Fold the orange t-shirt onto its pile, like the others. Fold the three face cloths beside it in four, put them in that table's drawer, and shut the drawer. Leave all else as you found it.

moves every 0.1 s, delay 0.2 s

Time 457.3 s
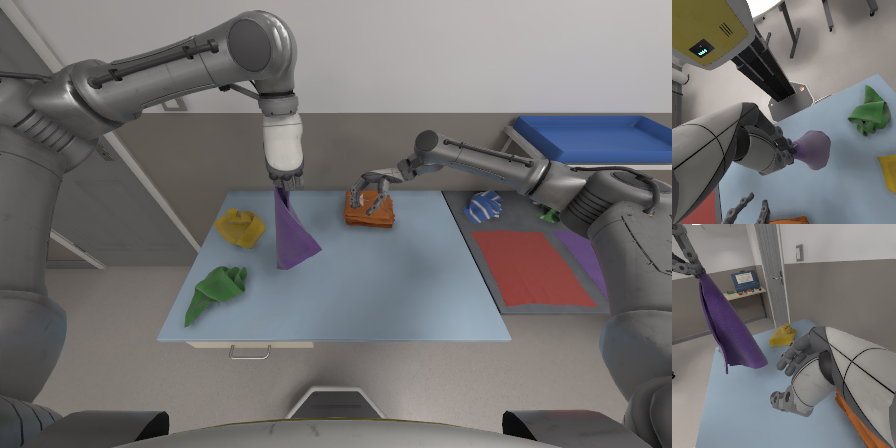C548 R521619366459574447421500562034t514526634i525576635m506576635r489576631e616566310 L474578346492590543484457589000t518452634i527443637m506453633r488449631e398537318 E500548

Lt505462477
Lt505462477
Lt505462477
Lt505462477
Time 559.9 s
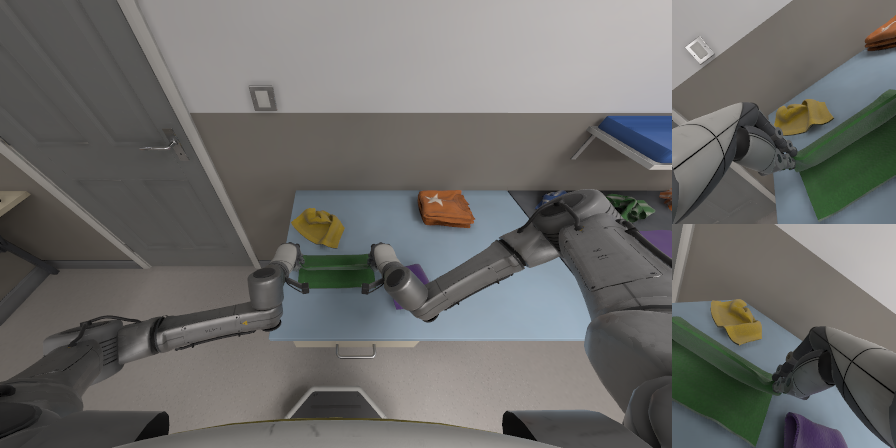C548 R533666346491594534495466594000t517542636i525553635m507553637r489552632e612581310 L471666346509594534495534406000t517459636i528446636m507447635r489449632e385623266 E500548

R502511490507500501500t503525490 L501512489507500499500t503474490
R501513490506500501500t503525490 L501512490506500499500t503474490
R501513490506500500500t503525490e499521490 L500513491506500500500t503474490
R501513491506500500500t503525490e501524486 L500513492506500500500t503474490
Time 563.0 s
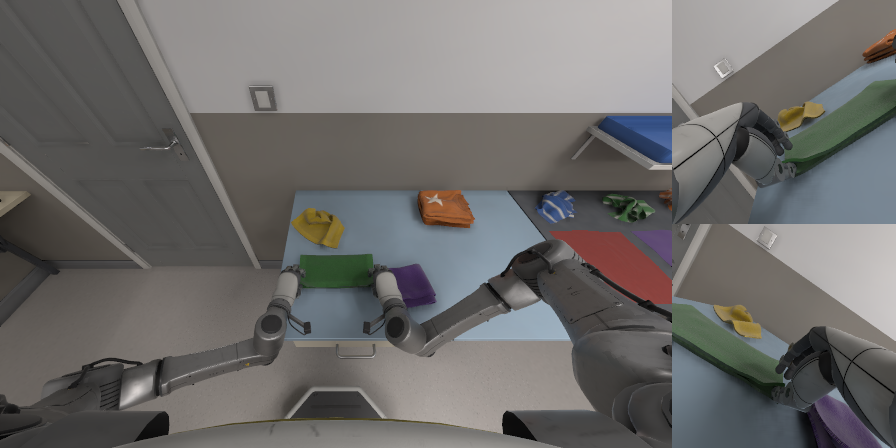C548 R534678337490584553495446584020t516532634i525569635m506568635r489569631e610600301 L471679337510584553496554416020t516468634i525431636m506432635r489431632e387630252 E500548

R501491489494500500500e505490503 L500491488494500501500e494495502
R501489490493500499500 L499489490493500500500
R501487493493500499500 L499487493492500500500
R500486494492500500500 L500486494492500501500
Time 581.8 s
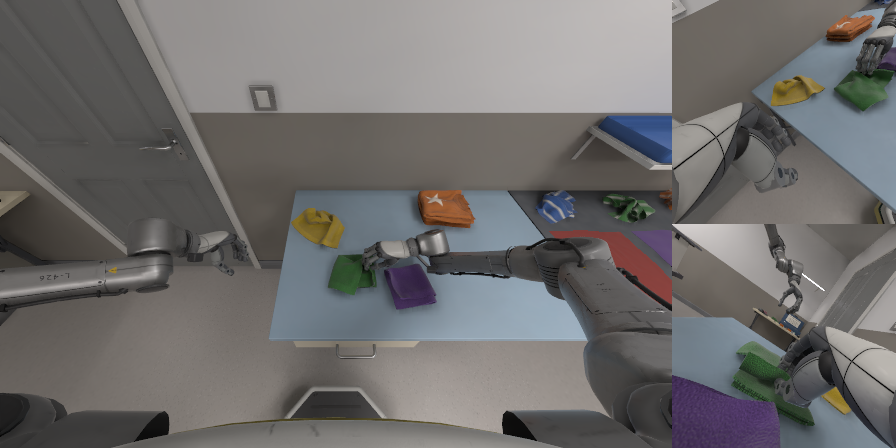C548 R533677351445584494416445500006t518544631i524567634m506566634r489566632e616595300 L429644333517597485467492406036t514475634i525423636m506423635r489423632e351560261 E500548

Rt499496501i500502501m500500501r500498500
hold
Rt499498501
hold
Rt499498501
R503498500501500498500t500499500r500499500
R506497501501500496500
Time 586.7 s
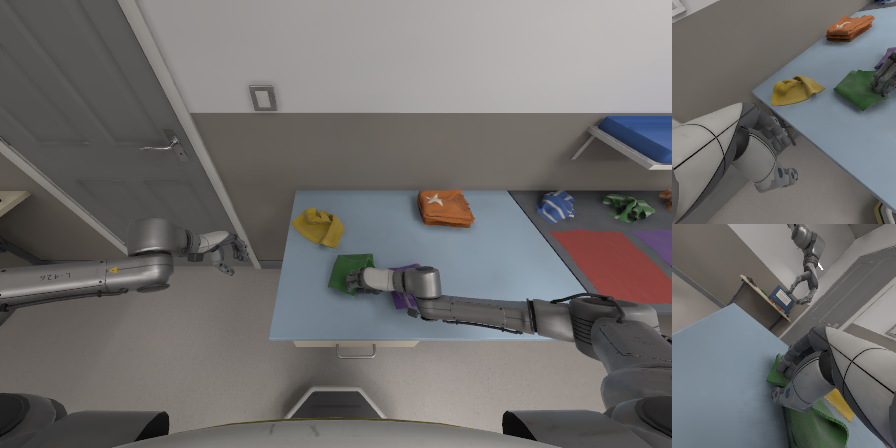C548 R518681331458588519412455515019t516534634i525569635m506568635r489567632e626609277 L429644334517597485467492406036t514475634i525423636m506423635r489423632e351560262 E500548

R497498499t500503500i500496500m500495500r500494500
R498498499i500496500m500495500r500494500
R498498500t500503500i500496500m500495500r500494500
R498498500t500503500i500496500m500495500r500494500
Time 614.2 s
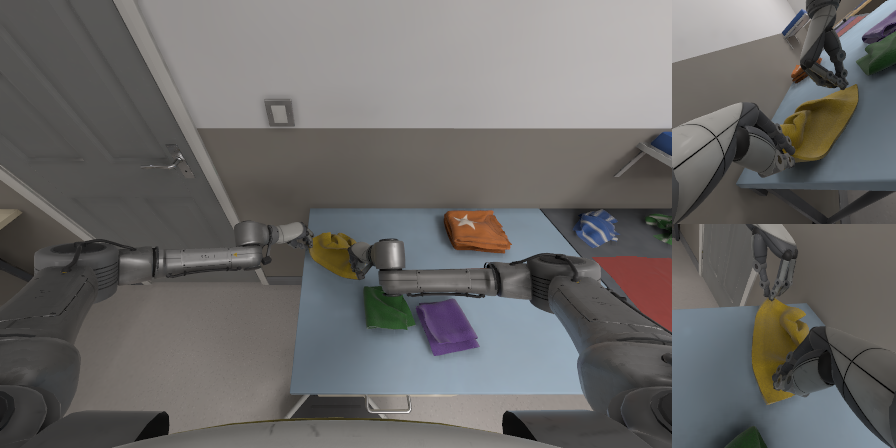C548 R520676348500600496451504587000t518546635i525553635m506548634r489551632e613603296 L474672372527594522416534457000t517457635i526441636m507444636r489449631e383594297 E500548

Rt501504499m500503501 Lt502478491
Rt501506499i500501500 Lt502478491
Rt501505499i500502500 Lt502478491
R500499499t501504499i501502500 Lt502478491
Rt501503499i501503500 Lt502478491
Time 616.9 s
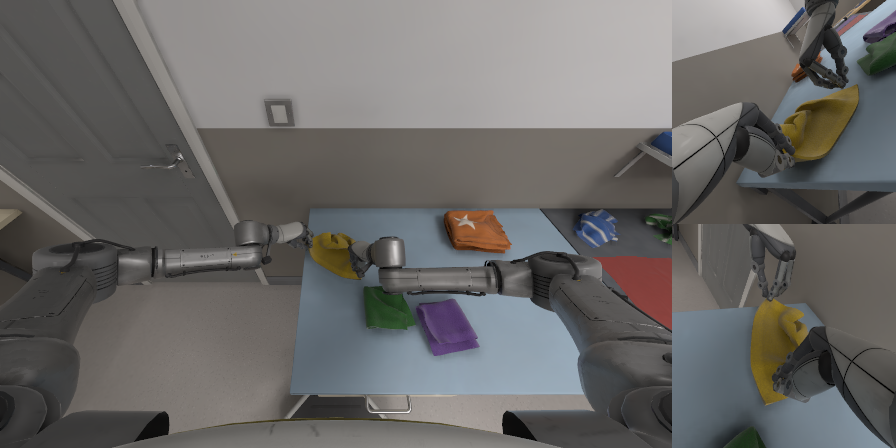C548 R520675348500600496451504587000t517543635i525554636m506554635r488555632e613603296 L475672371527594522417534457000t517457635i526441636m507444636r489449631e383594296 E500548

R516489496498503508500i500515499m500515500r500510499 L510472495495492505500t502478491
R516489496498503508500i498508499r500509500 L511471494495491506500t502478491
R515490497498503508500 L511471494495491505500t502478491
R514491497497504509500i499500500e516491489 L511471493494491505500t502478492
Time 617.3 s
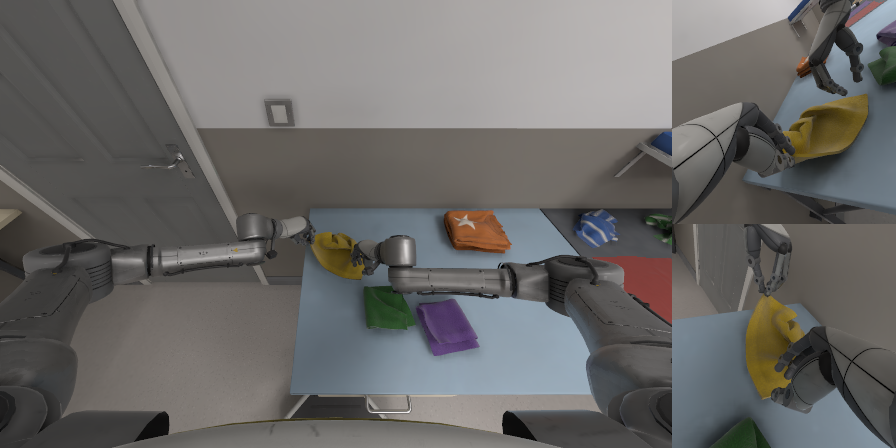C548 R525672347492599494454502589028t515528634i527574636m506571635r488571631e620601292 L477663370520596519419527447000t517457635i526441636m507444636r489449631e382593296 E500548

R514490497497504509500 L511471493494490505500t502478492
R514490497497504509500t500501500 L512472493493489504500t502478492
R514491497496504510500i500499500 L512473492492489504500t502478491
R514491498496503510500 L512473491492489504500t502478491
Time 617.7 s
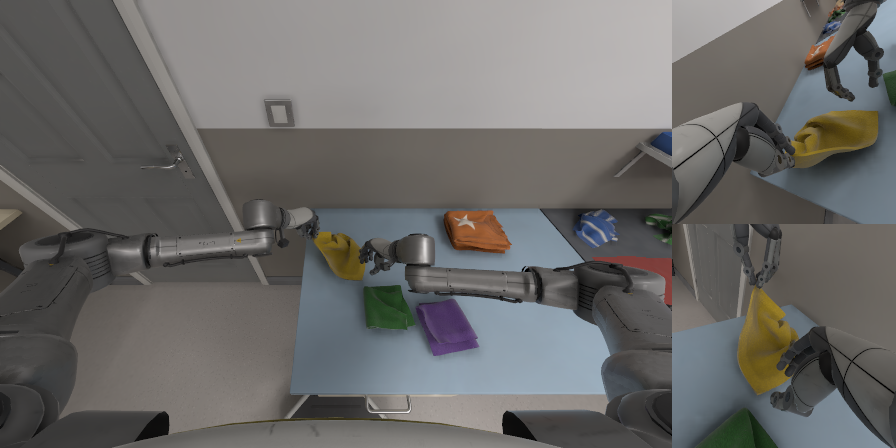C548 R530668346479597491459500591034t514525634i525575636m507574635r488575632e627598286 L481652367510599513426516435000t517456635i526441636m507444636r489449631e383589300 E500548

R513492497496503510500 L512472491492488504500t502478491
R512493497496504510500 L512472491492488504500t502478491
R511492498496504510500 L512472491492489504500t502478491
R511493498496504509500 L511473492492489504500t502478491
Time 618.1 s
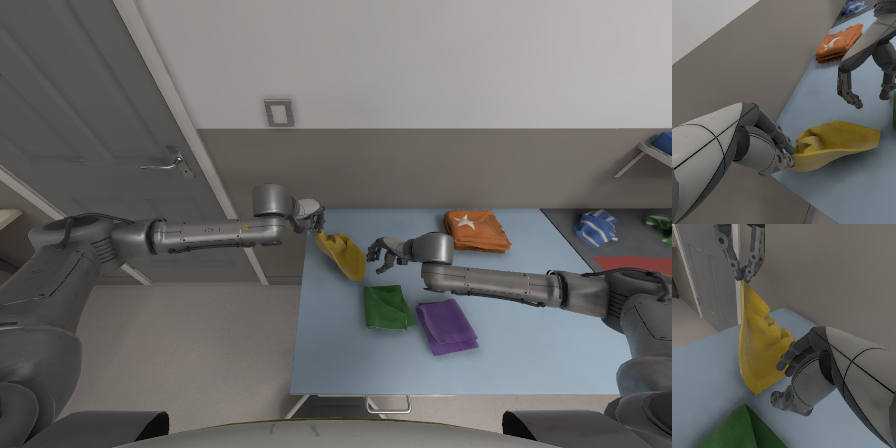C548 R535664345465593487463500593032t515526634i525575636m507574635r488575632e633594280 L486641364503600502438504422000t517456635i526441636m507444636r489449631e387584306 E500548

R510493499497504509500 L510472492492489504500t502478491
R508495499497503509500 L509472492492489503500t502478491e516478517
R508495499497502509500 L508472493493489502500t502478491
R507494499497502509500 L508471494493489501500t502478491
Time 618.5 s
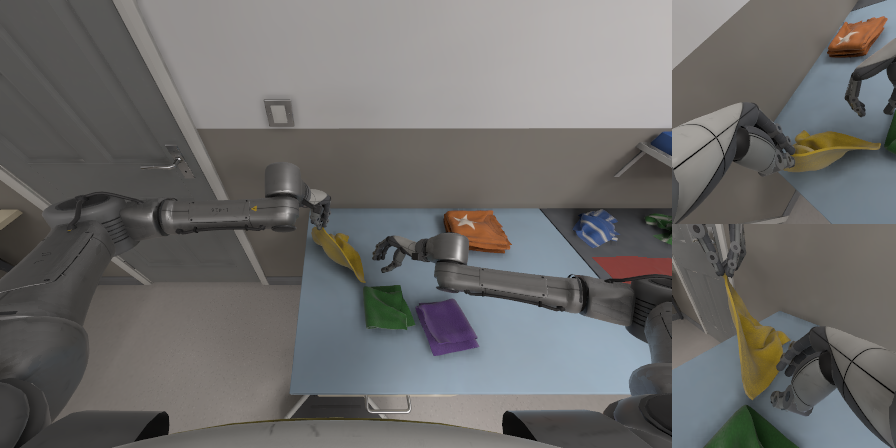C548 R539661345451586484469500595032t515526634i525574636m507574635r488575632e638592275 L490629360499600491452491413000t517456635i526441636m507444636r489449631e394578313 E500548

R506495499498502509500 L507471493493489501500t502478491
R505495499498502508500 L507471493493489501500t502478491
R504495499498502508500 L506473494493490501500t502478491
R503496499498502506500 L504478495494492501500t502478491
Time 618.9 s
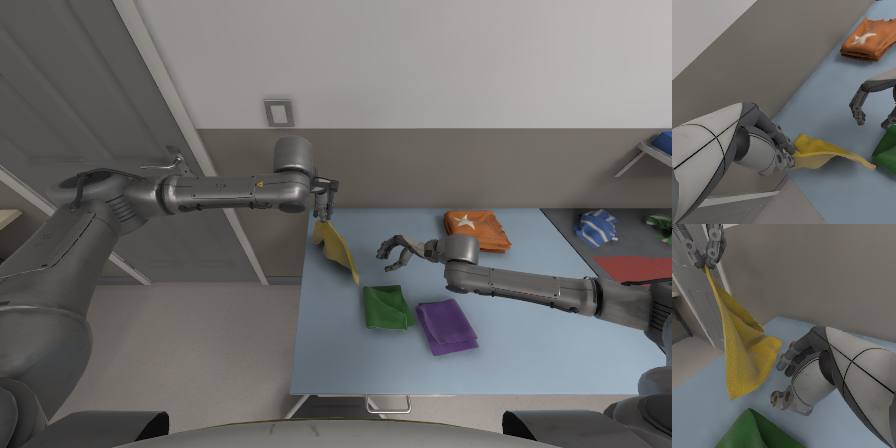C548 R542659345440578483472500596032t515526634i525574636m507574635r488575632e640589273 L494618357499598480468481407000t517456635i526441636m507444636r489449631e399569318 E500548

R502498499498501504500 L502484497496494501500t502478491
L501492498t502478491
R499499499500500501500 Lt502478491
Lt502478491
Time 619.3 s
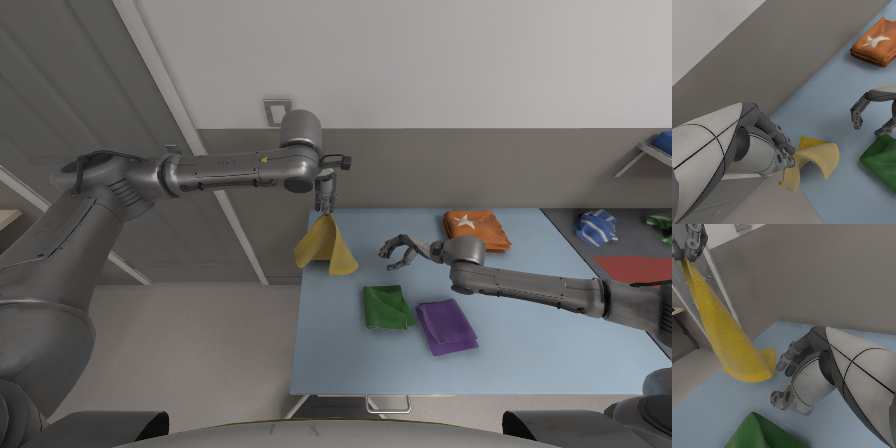C548 R543657345432571482474500597032t515526634i525574636m507574635r488575632e641587272 L496608355501596472479473406000t517456635i526441636m507444635r489449631e403563321 E500548

Lt502478491
Lt502478491
L499499499t502478491
Lt502478491
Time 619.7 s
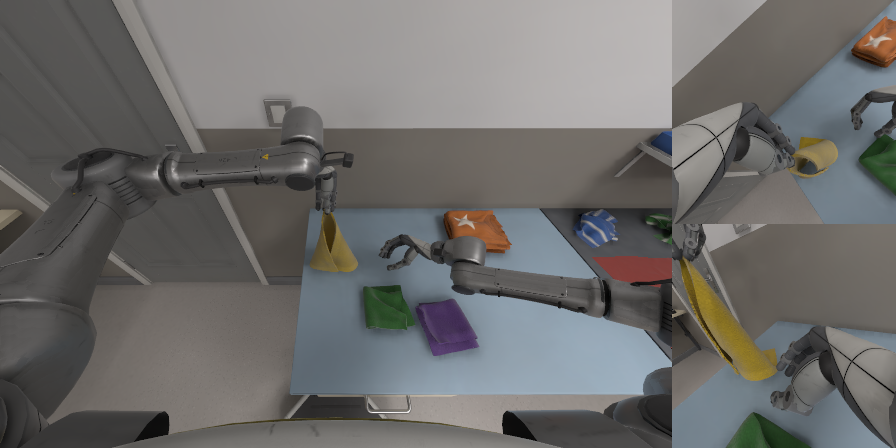C548 R543657345432571482474500597032t515526634i525574636m507574635r488575632e642587272 L496608355501596472480472406000t517456635i526441636m507444635r489449631e404563322 E500548

Lt502478491
Lt502478491
Lt502478491
R498499498 L498499499t502478491
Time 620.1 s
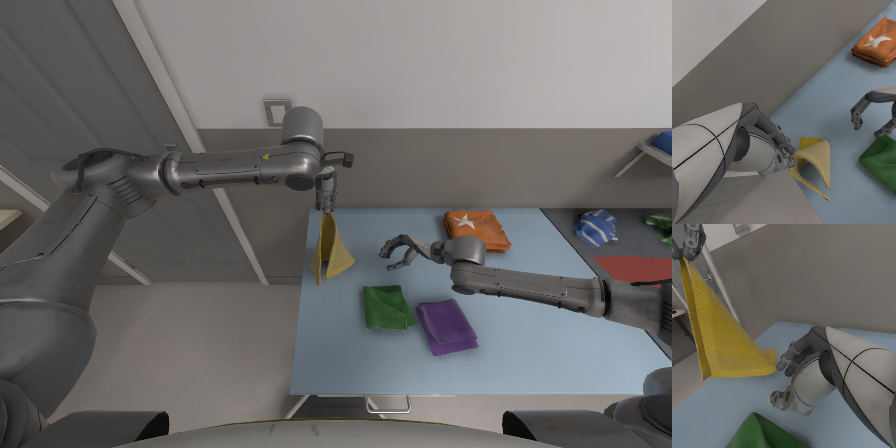C548 R543657345432571482474500597032t515526634i525574636m507574635r488575632e641587272 L496608355501596472480472406000t517456635i526441636m507444635r489449631e404563322 E500548

R497499498 Lt502478491
L498499498t502478491
Lt502478491
Lt502478491
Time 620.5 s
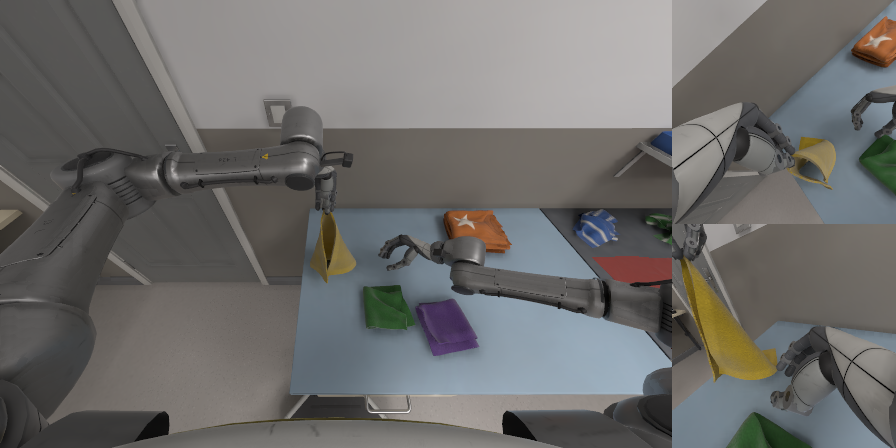C548 R543657345432571482474500597032t515526634i525574636m507574635r488575632e641588272 L496608355501596472480472406000t517456635i526441636m507444635r489449631e404563322 E500548

Lt502478491
Lt502478491
Lt502478491
Lt502478491
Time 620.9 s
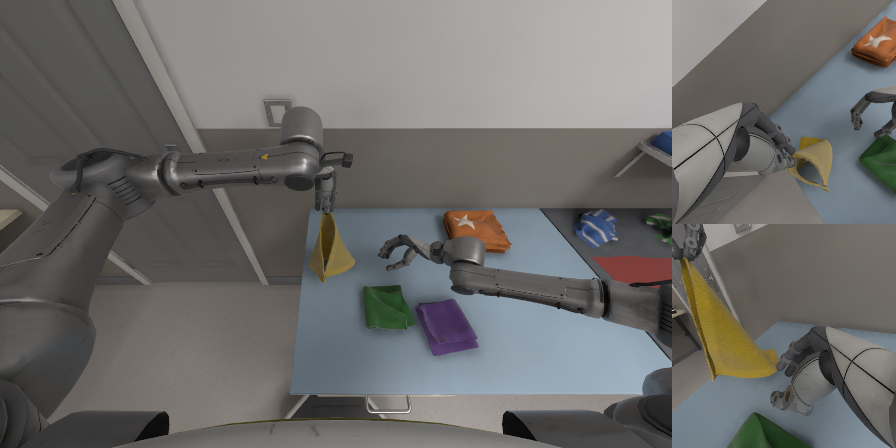C548 R543657345432571482474500597032t515526634i525574636m507574635r488575632e641588272 L496608355501596472480472406000t517456635i526441636m507444635r489449631e404563322 E500548

Lt502478491
Lt502478491
Lt502478491
Lt502478491
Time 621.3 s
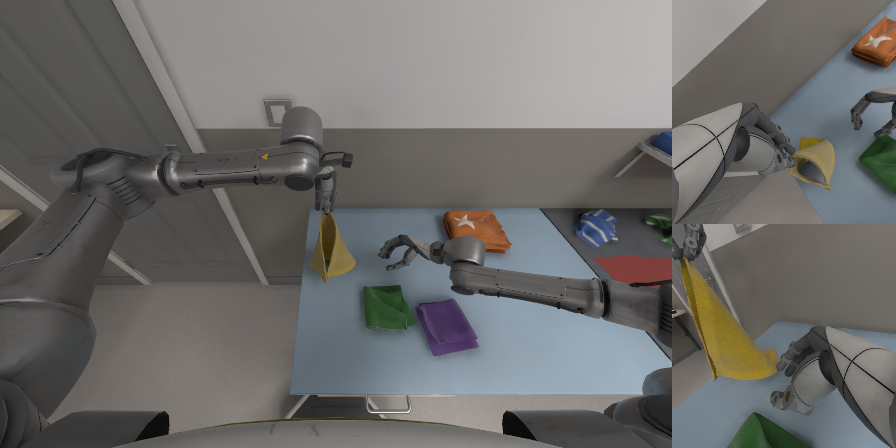C548 R543657345432571482474500597032t515526634i525574636m507574635r488575632e641588272 L496608355501596472480472406000t517456635i526441636m507444635r489449631e404563322 E500548

Lt502478491
Lt502478491
Lt502478491
Lt502478491
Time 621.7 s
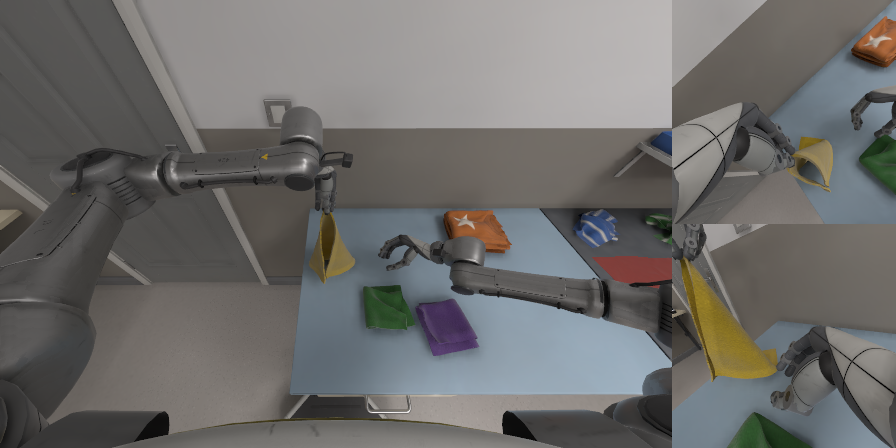C548 R543657345432571482474500597032t515526634i525574636m507574635r488575632e641588272 L496608355501596472480472406000t517456635i526441636m507444635r489449631e404563322 E500548

Lt502478491
Lt502478491
Lt502478491
Lt502478491
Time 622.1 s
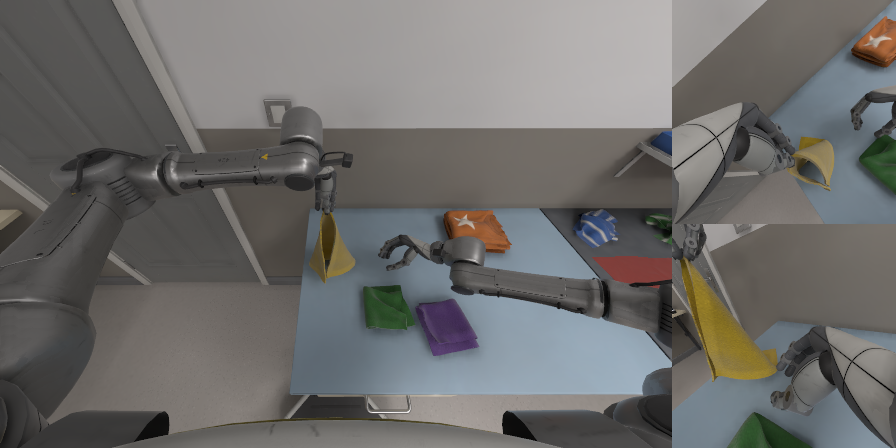C548 R543657345432571482474500597032t515526634i525574636m507574635r488575632e641588272 L496608355501596472480472406000t517456635i526441636m507444635r489449631e404563322 E500548

Lt502478491
R499498498500501500500 L499498499500498499500t502478491
R499497497500502501500 L499495500500495498500t502478491
R498496494500504501500 L498492500500492497500t502478491
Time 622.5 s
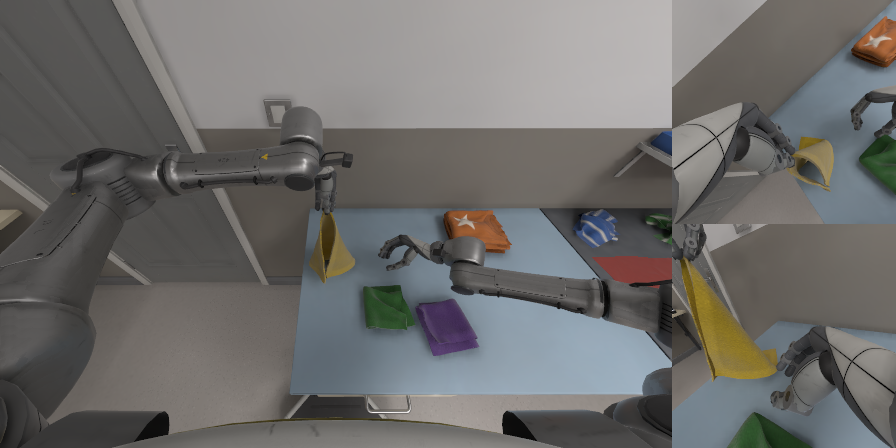C548 R543657345432571482474500597032t515526634i525574636m507574635r488575632e641588271 L496608355501596472480472406000t517456635i526441636m507444635r489449631e404563322 E500548

R498494494500506502500 L498489499500490496500t502478491
R498493493500507503500 L499488499499488495500t502478491
R498493493500506503500 L499487500499487495500t502478491
R499494493499506502500 L499488500500487495500t502478491
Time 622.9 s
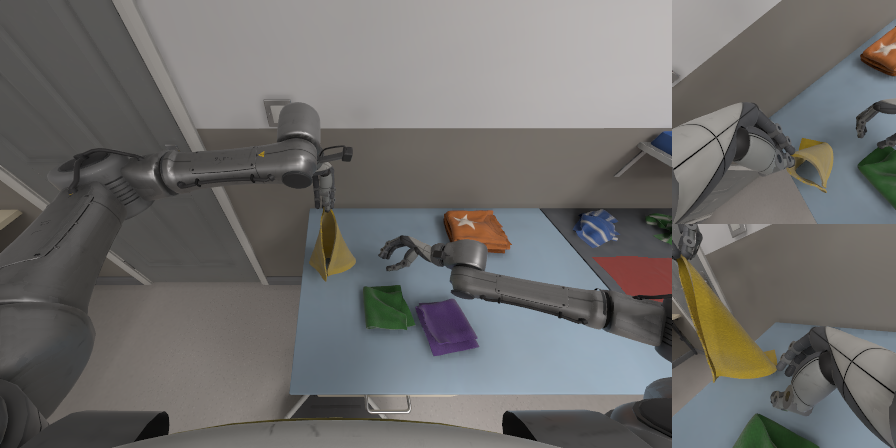C548 R543656343430569485480500598032t515526634i525574636m507574635r488575632e642592266 L496605355508596472489473404000t517456635i526441636m507444635r489449631e403563321 E500548

R499493493500507502500 L499489500500487495500t502478491
R498493493500507503500 L499489500499488495500t502478491
R498493493500507503500 L499489500499488495500t502478491
R498493494500506502500 L499489500500487495500t502478491e499497500
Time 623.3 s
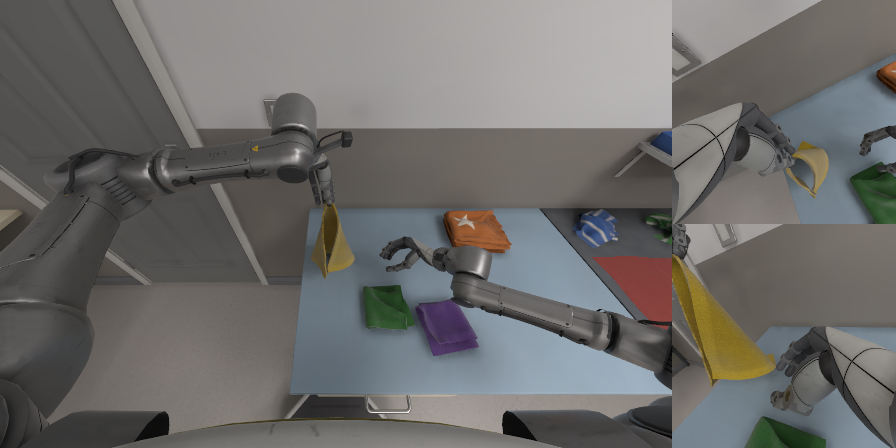C548 R542653341426567492489500599032t515526634i525574636m507574635r488575632e641600257 L497600356520594474505472404000t517456635i526441636m507444635r489449631e402563321 E500548

R498493494499506502500 L499490499501487495500t502478491
R498493494499505503500 L500490499502488495500t502478491
R498494494499505503500 L500490499502488495500t502478491
R498493494499505502500 L500490499502487495500t502478491
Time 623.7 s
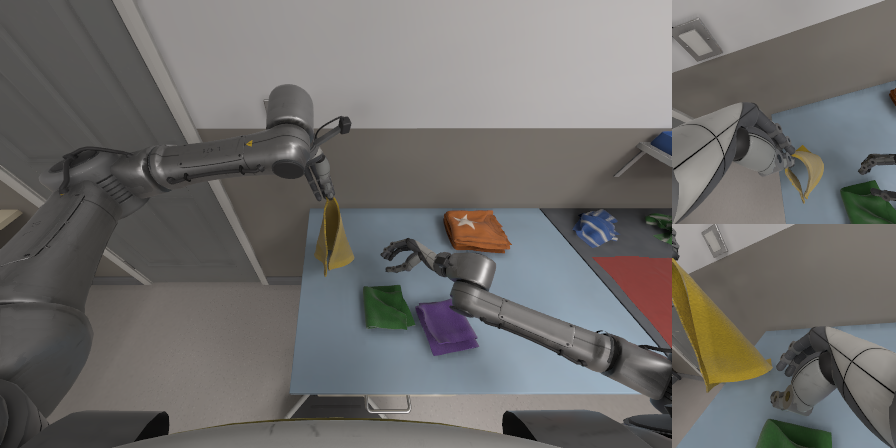C548 R542650339423564499499501600032t515526634i525574636m507574635r488575632e640606249 L497596356532592478521471407000t517456635i526441636m507444635r489449631e401562321 E500548

R498493494499505502500 L500490499502487494500t502479491
R498493494499505502500 L500490499502488494500t502482492
R499493495499505502500 L500491499502488495500t502482493
R498493494499505502500 L500492499502488495500t502482493
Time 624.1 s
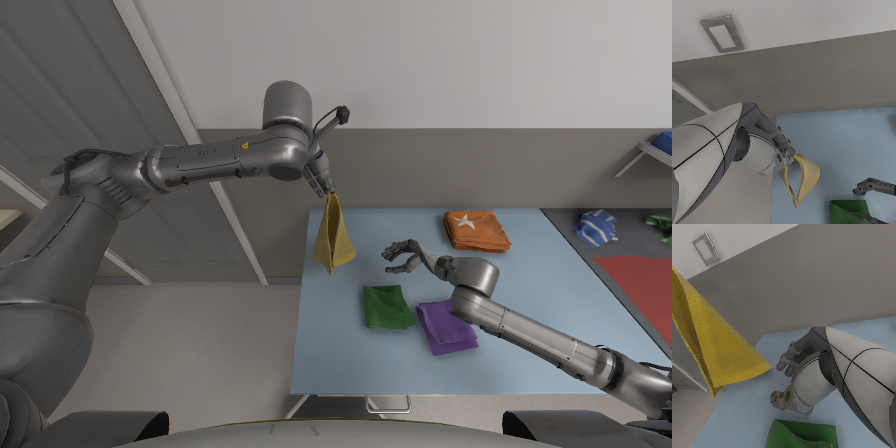C548 R541647337421561504507503600032t515526634i525574636m507574635r488575632e637612242 L498591357543589489537471412000t518452634i525444635m507444635r489449631e401564321 E500548

R498494494499505502500 L500492499502487495500t502482493
R498494495499505502500 L499493498502487495500t502482492
R497494495499505503500 L500494498502488495500t502482492
R498495495500506503500 L500495498502488496500t502482493
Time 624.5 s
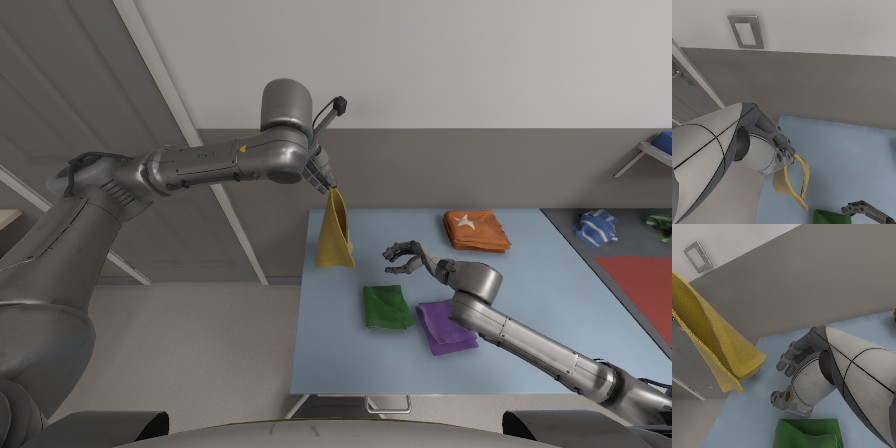C548 R541645336420559508513504599032t515526634i525574636m507574635r488575632e635615238 L499589358550587499549471418000t518452634i525444635m507444635r489449631e403564321 E500548

R498494495500506503500 L500495498502487496500t502482493
R498494494500506503500 L500496498503487497500t502483493
R497495495500506503500 L500497498503487497500t502483492
R497496495500507503500e487512489 L501497498503487497500t502483492e510500504
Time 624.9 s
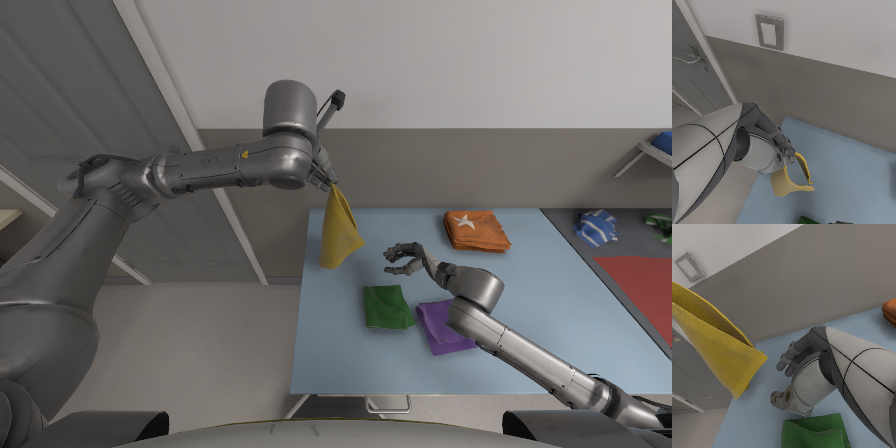C548 R541642334418555515522506597032t515526634i525574636m507574635r488575632e630621231 L499586358555582513563469429000t518452634i525443635m507444636r489449631e406567322 E500548

R497495495500507503500e487511489 L500497498503487497500t502483493
R498496496499506503500e487511490 L500497498503488498500t502483493
R499497497500504503500 L500498497502491499500t502483493
R499498497500502502500 L500498498501494499500t502483493
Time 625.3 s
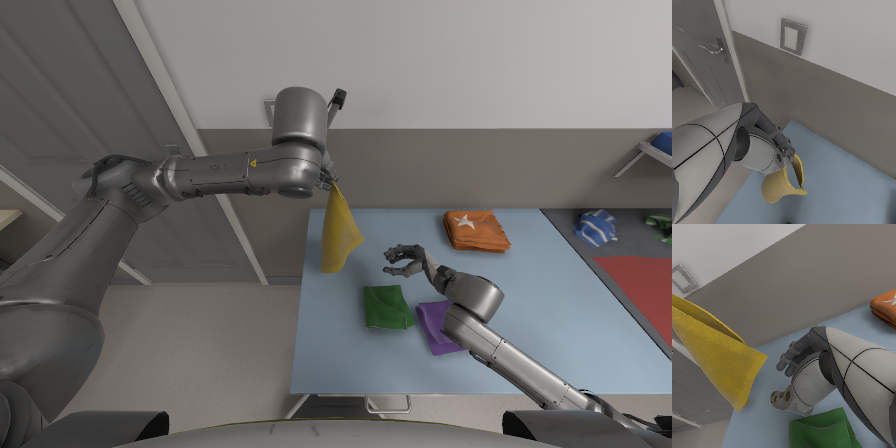C548 R540641333418552522530508595032t515526634i525574636m507574635r488575632e626625227 L500585358555579526573469439000t518452634i525443635m507444635r489449631e409567323 E500548

R499499498 Lt502483493
Lt502483493
Lt502483493
Lt502483493
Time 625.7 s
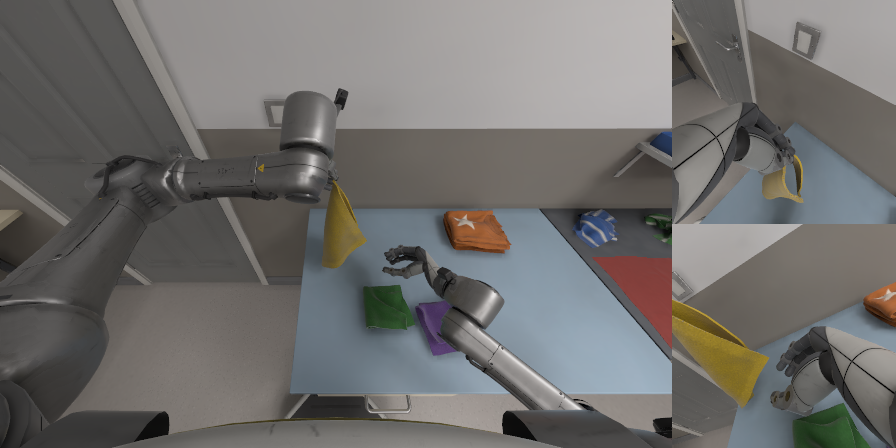C548 R540640332417550525534509594032t515526634i525574636m507574635r488575632e623627224 L500585358553578532578469446000t518452634i525443635m507444635r489449631e412568324 E500548

Lt502483493
Lt502483493
Lt502483493
R499499499 Lt502483493
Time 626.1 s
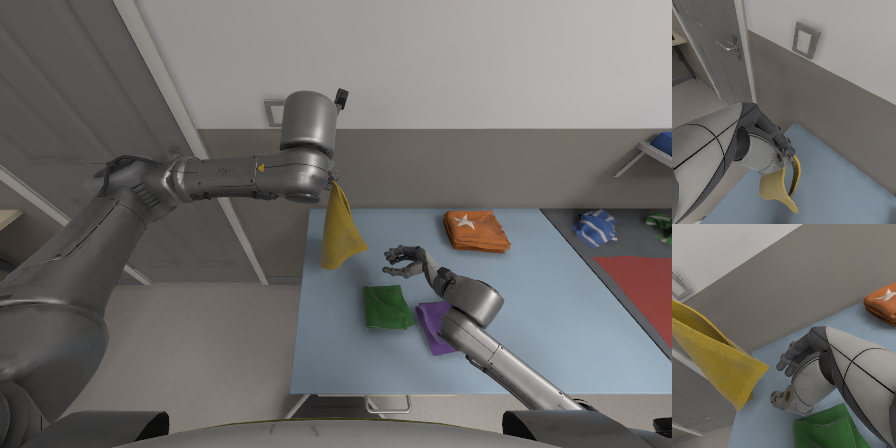C548 R540640332417550525534509594032t515526634i525574636m507574635r488575632e623627224 L500585358553578532578469446000t518452634i525443635m507444635r489449631e412568324 E500548

Lt502483493
Lt502483493
Lt502483493
Lt502483493
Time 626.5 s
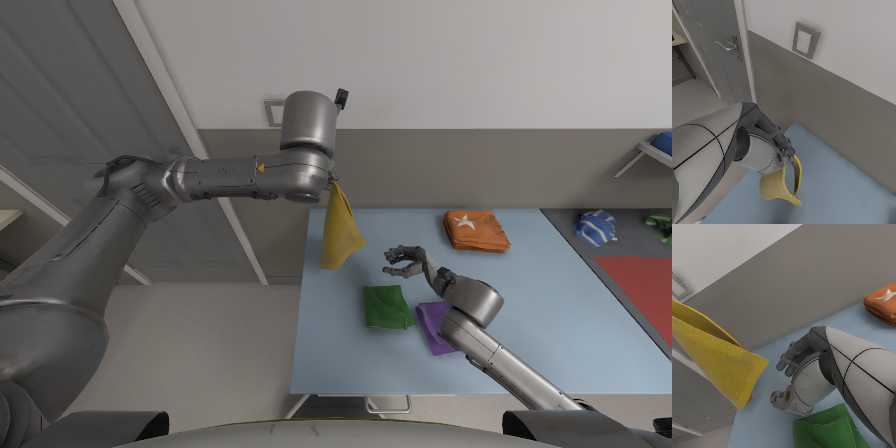C548 R540640332417550525534509594032t515526634i525574636m507574635r488575632e623627224 L500585358553578532578469446000t518452634i525443635m507444635r489449631e412568324 E500548

Lt502483493
Lt502483493
Lt502483493
Lt502483493
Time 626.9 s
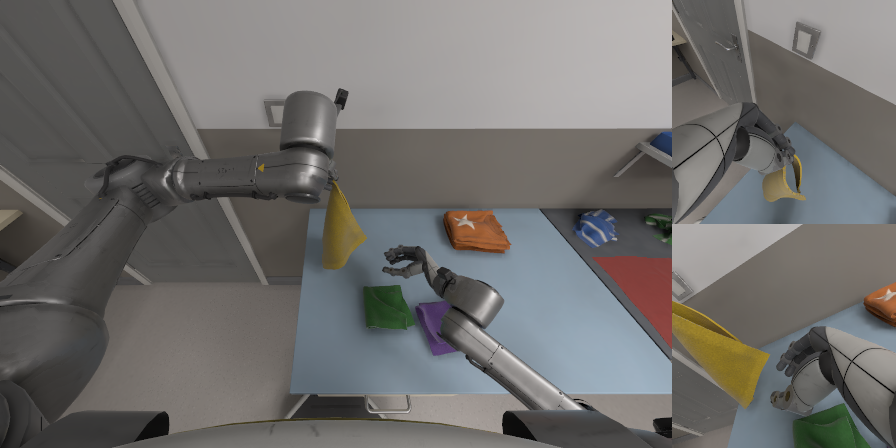C548 R540640332417550525534509594032t515526634i525574636m507574635r488575632e623627224 L500585358553578532578469446000t518452634i525443635m507444635r489449631e412568324 E500548

Lt502483493
Lt502483493
Lt502483493
Lt502483493
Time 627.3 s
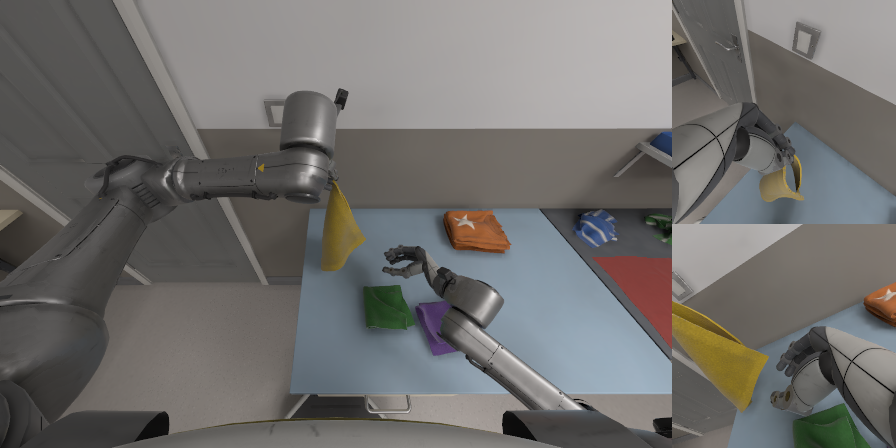C548 R540640332417550525534509594032t515526634i525574636m507574635r488575632e623627224 L500585358553578532578469446000t518452634i525443635m507444635r489449631e412568324 E500548

Lt502483493
Lt502483493
Lt502483493
Lt502483493
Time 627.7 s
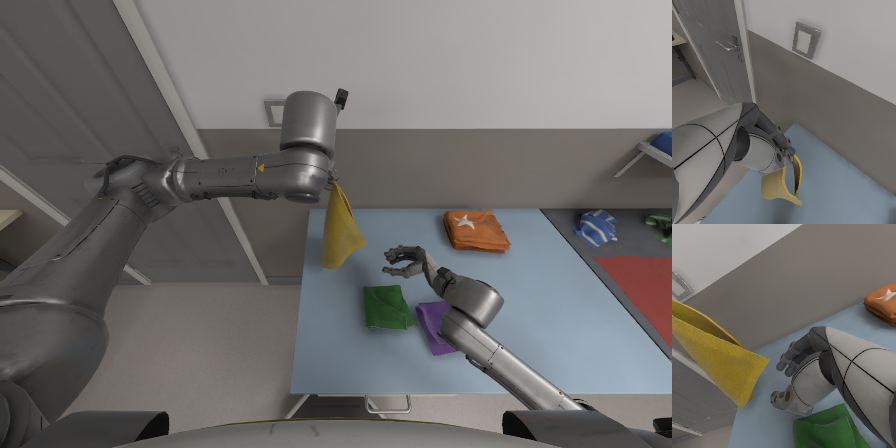C548 R540640332417550525534509594032t515526634i525574636m507574635r488575632e623627224 L500585358553578532578469446000t518452634i525443635m507444635r489449631e412568324 E500548

Lt502483493
Lt502483493
Lt502483493
Lt502483493
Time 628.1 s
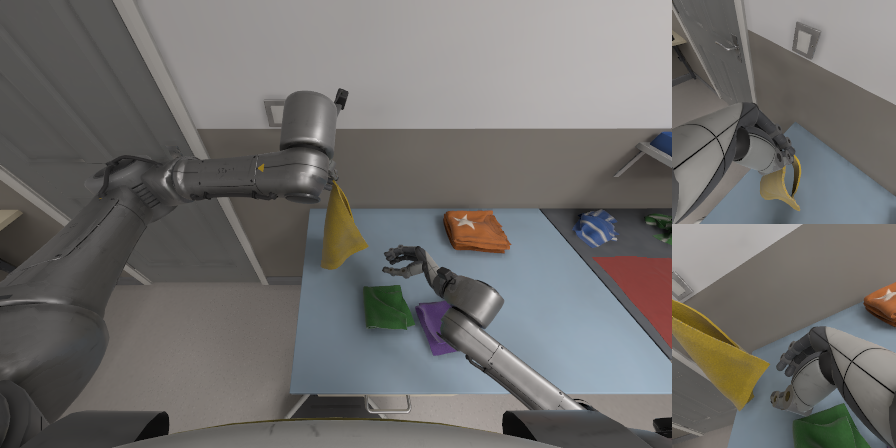C548 R540640332417550525534509594032t515526634i525574636m507574635r488575632e623627224 L500585358553578532578469446000t518452634i525443635m507444635r489449631e412568324 E500548

Lt502483493
Lt502483493
Lt502483493
Lt502483493
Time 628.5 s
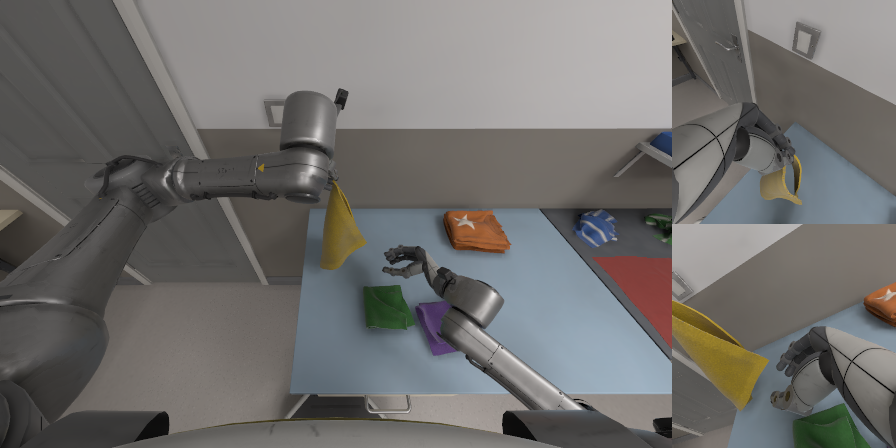C548 R540640332417550525534509594032t515526634i525574636m507574635r488575632e623627224 L500585358553578532578469446000t518452634i525443635m507444635r489449631e412568324 E500548

Lt502483493
Lt502483493
Lt502483493
Lt502483493
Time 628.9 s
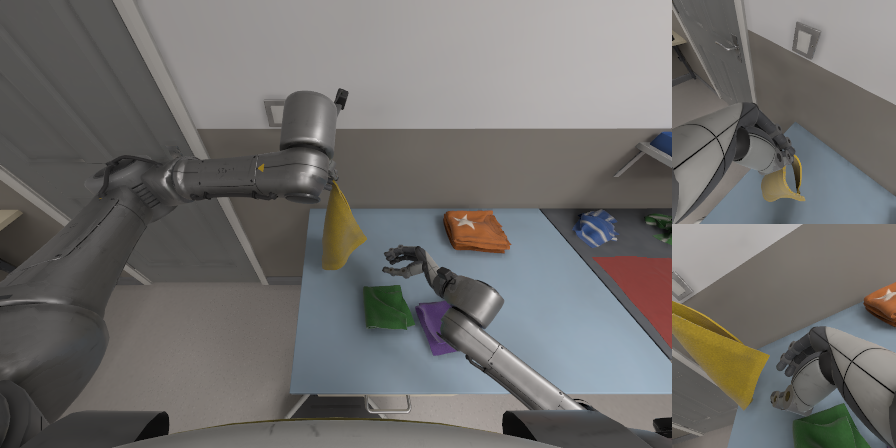C548 R540640332417550525534509594032t515526634i525574636m507574635r488575632e623627224 L500585358553578532578469446000t518452634i525443635m507444635r489449631e412568324 E500548

Lt502483493
Lt502483493
Lt502483493
Lt502483493
